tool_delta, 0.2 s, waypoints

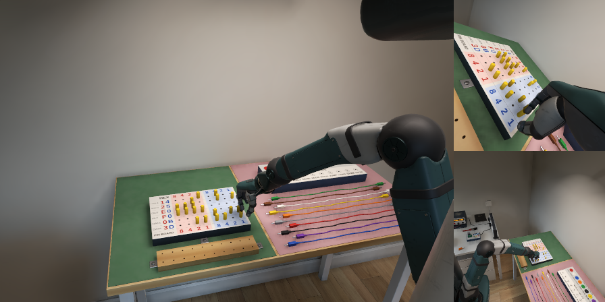R 76 626 818, -2 100 3, -54 -4 84, 8, tips 15 29 124, 16 62 124, 6 43 73. Camera 692, 1 45 89, 100 -3 0

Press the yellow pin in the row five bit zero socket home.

R499494521505500500502t500500500i499504502m500501501
